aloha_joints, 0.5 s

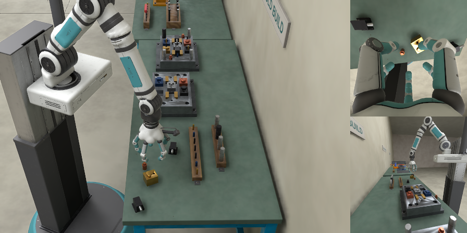R joints 4 31 125 1 24 124, 471 -26 988, -1 0 -100, -62 -78 0, 76, tips 0 -46 146, 44 -14 146, 27 37 146, -27 38 146, -44 -15 146. Torso joints 846. Base. Camera 1019 -1078 2164, -30 71 -64, 92 40 1
[0.067, 0.542, 2.189, 0.013, 0.416, 2.163, 0.48, 0.000, -0.046, 0.146, 0.044, -0.014, 0.146, 0.027, 0.037, 0.146, -0.027, 0.038, 0.146, -0.044, -0.015, 0.146, 0.846, 0.000, 0.000, 0.000]

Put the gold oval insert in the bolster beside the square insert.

[0.157, 0.709, 2.116, -0.015, 0.320, 2.151, 0.48, 0.000, -0.046, 0.146, 0.045, -0.015, 0.146, 0.027, 0.038, 0.146, -0.028, 0.038, 0.146, -0.044, -0.015, 0.146, 0.846, 0.000, 0.000, 0.000]
